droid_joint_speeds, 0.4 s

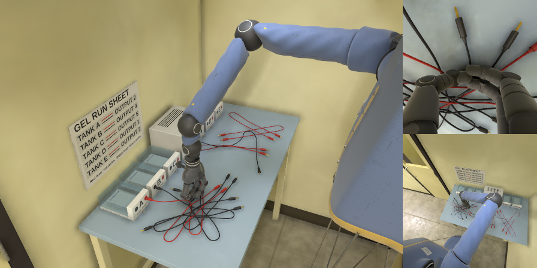R joints 89 15 -127 95 -53 -4 -93, 704 -23 5, 0 0 -100, -14 -99 0, 0, tips 0 -8 158, 15 2 159, -15 3 159. Torso joints 905. Base. Camera 136 843 1016, 43 -71 -55, -86 -51 -2

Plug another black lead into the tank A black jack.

[0.00, 0.00, 0.00, 0.00, 0.00, 0.00, 0.00, 0.96, 0.000, -0.035, 0.009, 0.000, 0.039, 0.007, 0.000, 0.038, 0.006, 0.000, 0.000, 0.000, 0.000]
